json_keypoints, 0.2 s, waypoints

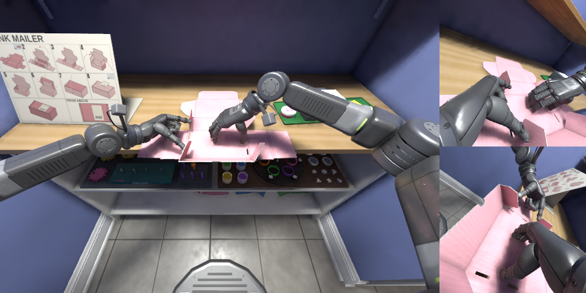R 531 -30 867, 1 1 -100, 7 100 1, 78, tips 15 0 124, 21 93 125, 5 94 125, -12 95 122, -28 96 107. L 534 113 900, -1 -90 -44, -100 1 0, 74, tips 16 16 121, 16 -103 125, 6 -44 74, -10 -40 66, -21 -39 60. Base. Head 0 40. Camera 154 1 1266, 66 0 -75, 0 -100 0
{"right": {"points": [529.5, -31.0, 986.5, 527.3, -79.2, 866.2, 534.3, 18.9, 867.0], "thumb": [15.2, 0.4, 124.2], "index": [20.9, 93.4, 125.0], "middle": [4.7, 94.1, 124.8], "ring": [-12.5, 94.8, 121.8], "little": [-28.1, 95.7, 106.7]}, "left": {"points": [535.2, 220.6, 953.2, 487.5, 113.5, 899.8, 581.4, 112.8, 899.9], "thumb": [15.9, 15.6, 121.0], "index": [15.9, -102.7, 124.7], "middle": [6.1, -44.0, 74.4], "ring": [-10.2, -40.2, 66.1], "little": [-21.5, -39.2, 59.8]}, "base": [0.0, 0.0, 0.000], "head": [0.002, 0.698]}

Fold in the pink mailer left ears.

{"right": {"points": [529.9, -31.5, 976.1, 526.6, -80.1, 856.2, 533.5, 16.5, 856.0], "thumb": [14.9, 1.2, 124.4], "index": [20.8, 92.7, 124.8], "middle": [4.5, 93.5, 125.8], "ring": [-12.5, 94.6, 121.8], "little": [-28.2, 96.4, 106.5]}, "left": {"points": [534.8, 259.8, 954.9, 491.6, 152.5, 901.7, 576.6, 152.0, 901.7], "thumb": [15.5, 7.8, 123.8], "index": [15.2, -100.3, 125.0], "middle": [6.1, -44.0, 74.3], "ring": [-10.3, -40.5, 66.2], "little": [-20.5, -39.2, 60.3]}, "base": [0.0, -0.1, 0.000]}
